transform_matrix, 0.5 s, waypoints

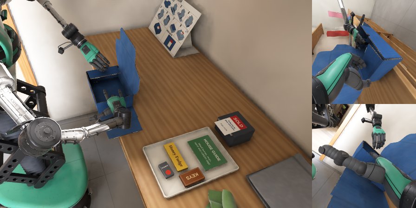R 419 -138 759, 5 48 -88, -1 88 48, 86, tips 123 11 37, 26 143 98, -4 82 127, -12 70 120, -41 123 86. L 437 86 860, 63 1 -78, -2 100 0, 43, tips 15 -17 124, 21 -73 125, 4 -77 125, -12 -77 122, -28 -79 109. Base. Camera 253 -933 1573, 32 65 -69, 91 -40 5
right matrix: -0.999 -0.008 0.051 0.419 0.018 0.877 0.480 -0.138 -0.048 0.481 -0.876 0.759; gripper: 0.086; thumb: 0.123 0.011 0.037; index: 0.026 0.143 0.098; middle: -0.004 0.082 0.127; ring: -0.012 0.070 0.120; little: -0.041 0.123 0.086
left matrix: -0.780 -0.018 0.626 0.437 -0.014 1.000 0.012 0.086 -0.626 0.001 -0.780 0.860; gripper: 0.043; thumb: 0.015 -0.017 0.124; index: 0.021 -0.073 0.125; middle: 0.004 -0.077 0.125; ring: -0.012 -0.077 0.122; little: -0.028 -0.079 0.109
base: 0.000 0.000 0.000

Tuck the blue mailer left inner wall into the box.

right matrix: -0.999 0.007 0.032 0.416 0.021 0.893 0.451 -0.139 -0.025 0.451 -0.892 0.741; gripper: 0.071; thumb: 0.123 0.011 0.038; middle: -0.003 0.072 0.127; ring: -0.011 0.069 0.120; little: -0.041 0.122 0.086
left matrix: -0.875 -0.018 0.484 0.440 -0.013 1.000 0.014 0.086 -0.484 0.006 -0.875 0.830; gripper: 0.046; index: 0.022 -0.080 0.126; middle: 0.004 -0.076 0.126; ring: -0.013 -0.077 0.122
